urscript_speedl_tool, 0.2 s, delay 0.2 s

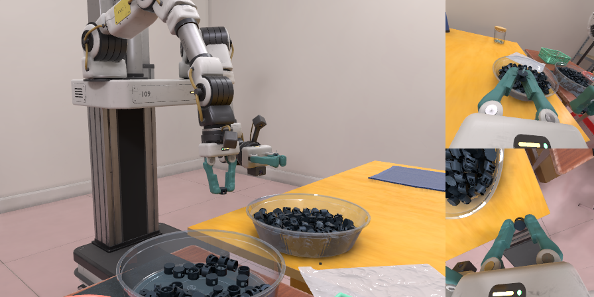R -1 220 787, 8 99 -13, -85 0 -53, 16. L 123 184 865, 52 -3 -85, -85 0 -52, 4. Camera 305, 0 18 98, 100 0 0

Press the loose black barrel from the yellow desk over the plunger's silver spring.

speedl(in_tool([0.005, -0.155, -0.141, -0.01, 0.18, 0.00]), a=5) # right
rq_move(255) # right
speedl(in_tool([0.000, 0.000, 0.000, 0.00, 0.00, 0.00]), a=5) # left
rq_move(254) # left
